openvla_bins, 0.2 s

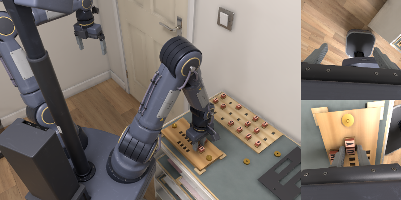R 203 193 1146, 6 73 68, -81 44 -39, 29. L -258 -227 1214, 5 73 68, 91 25 -33, 110. Base. Camera 984, -5 -73 -68

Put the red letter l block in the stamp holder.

129 126 125 128 128 128 67 128 128 128 128 128 128 255 128 128 128
